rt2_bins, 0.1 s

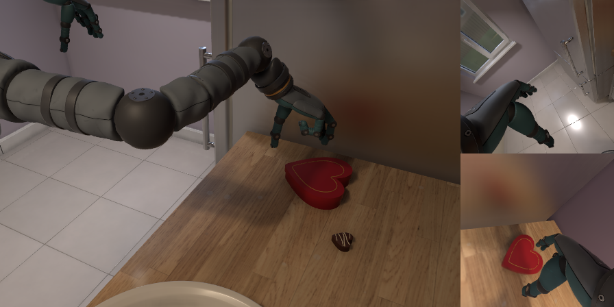R 414 -581 1042, 0 -1 -100, 60 -80 1, 90, tips 15 -6 124, 23 100 125, 6 99 125, -10 40 66, -21 39 60. L 426 -6 1162, 0 0 -100, -100 0 0, 96, tips 15 12 123, 21 -106 124, 4 -106 125, -13 -107 122, -28 -104 102. Camera -289 -777 1492, 74 38 -56, 45 -89 0

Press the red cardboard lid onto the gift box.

0 124 133 134 128 128 128 2 128 128 128 128 130 128 128 128 128 128 128 128 128 128 128 128 128 128 128 128 128 0 128 128 128 128 128 128 128 128 128 128 128 128 128 128 128
